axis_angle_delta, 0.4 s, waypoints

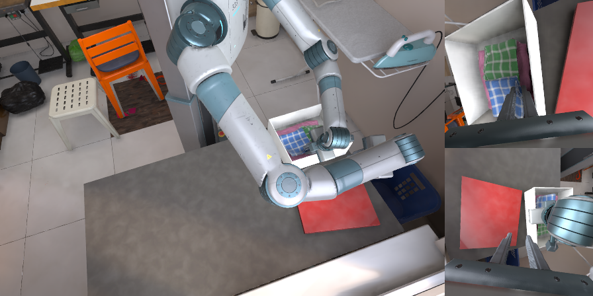R 610 -196 199, -21 30 -93, -37 85 36, 39. L 462 -87 48, -25 32 -91, 56 -72 -41, 16. Base. Camera 383 -759 1048, -24 48 -85, 94 34 -7

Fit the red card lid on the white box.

right position: 0.9 -3.2 -0.3; rotation: -0.38 0.08 -0.92 13.0; gripper: 4.2
left position: 0.4 -0.4 1.5; rotation: 1.00 -0.05 0.02 0.1
base: 0.0 0.0 0.0
